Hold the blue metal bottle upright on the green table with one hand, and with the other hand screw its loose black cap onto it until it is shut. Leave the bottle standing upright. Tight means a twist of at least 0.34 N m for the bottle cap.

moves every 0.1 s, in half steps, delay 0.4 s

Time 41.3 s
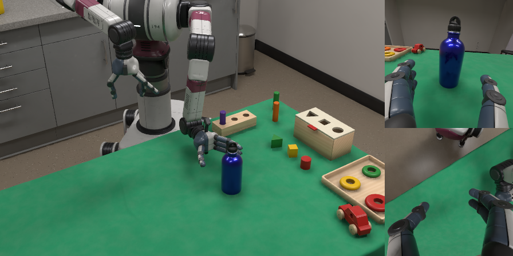C532 R440707646500600500599500513080t500451645i523547646m500548647r477603629e386633702 L523755611546506411411500454126t500575645i523426647m500426647r477426646e506672666

hold
hold
hold
hold
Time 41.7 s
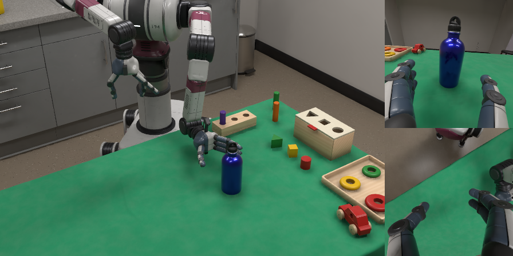C532 R440707646500600500599500513080t500451645i523547646m500548647r477603629e386633702 L523755611546505411411500454126t500575645i523426647m500426647r477426646e506673666

hold
hold
hold
hold
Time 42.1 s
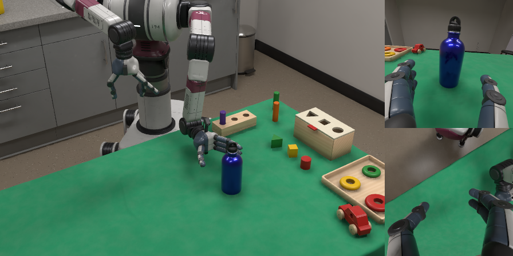C532 R440707646500600500599500513080t500451645i523547646m500548647r477603629e386633702 L523755611546505412411500454126t500575645i523426647m500426647r477426646e506673666

hold
hold
hold
hold
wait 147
done
